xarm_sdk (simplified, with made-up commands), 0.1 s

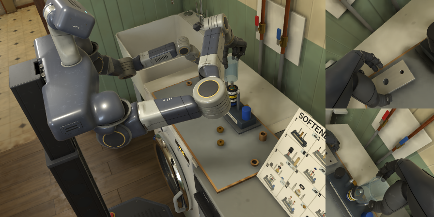R 606 -5 1139, -1 0 -100, 89 45 -1, 51, tips 15 13 125, 24 79 125, 7 79 125, -10 43 56, -22 42 51. L 629 248 905, 0 0 -100, -100 -1 0, 62, tips 15 -8 124, 24 -85 126, 7 -85 126, -10 -40 66, -21 -39 60. Base. Camera 44 -940 1839, 20 74 -64, 92 -37 -15
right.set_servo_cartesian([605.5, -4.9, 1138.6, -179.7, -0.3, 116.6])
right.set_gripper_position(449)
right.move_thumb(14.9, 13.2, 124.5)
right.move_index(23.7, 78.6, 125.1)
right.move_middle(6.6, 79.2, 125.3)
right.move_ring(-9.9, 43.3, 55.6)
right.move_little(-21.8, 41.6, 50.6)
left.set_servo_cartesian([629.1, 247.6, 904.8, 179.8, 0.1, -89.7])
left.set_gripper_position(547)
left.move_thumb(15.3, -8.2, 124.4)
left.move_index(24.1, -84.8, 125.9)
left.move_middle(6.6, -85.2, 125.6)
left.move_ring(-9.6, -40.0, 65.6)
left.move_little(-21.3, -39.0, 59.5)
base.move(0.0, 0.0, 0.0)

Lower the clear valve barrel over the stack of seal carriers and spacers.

right.set_servo_cartesian([614.3, 4.6, 1119.7, -180.0, 0.0, 114.7])
right.set_gripper_position(318)
right.move_thumb(15.2, 25.4, 123.4)
right.move_index(23.0, 72.3, 124.5)
right.move_middle(6.6, 73.0, 124.2)
right.move_ring(-10.2, 42.7, 55.8)
right.move_little(-21.1, 40.8, 51.3)
left.set_servo_cartesian([629.1, 247.7, 904.7, 179.8, 0.2, -89.7])
left.set_gripper_position(546)
left.move_thumb(15.3, -7.7, 124.5)
left.move_index(24.1, -85.0, 125.9)
left.move_middle(6.5, -85.4, 125.7)
left.move_ring(-9.7, -39.9, 65.6)
left.move_little(-21.1, -39.1, 59.6)
